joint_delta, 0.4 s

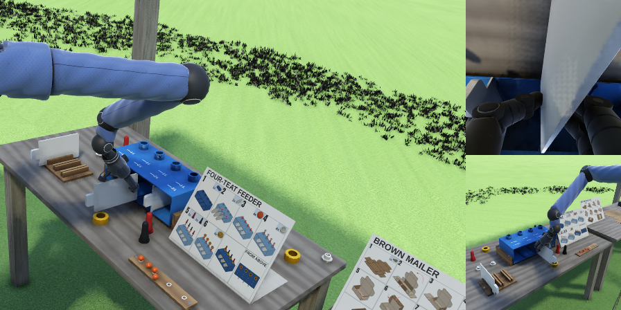R joints 84 42 -123 109 -54 -47 89, 743 -308 89, 48 -21 -85, 44 90 2, 0, tips 0 -10 174, 15 10 176, -15 9 176. Torso joints 886. Base. Camera -798 -1081 1093, 88 22 -43, 31 -94 14

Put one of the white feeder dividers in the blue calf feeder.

R501500500493506499493501t500497500i500502500m500502500 B500500500
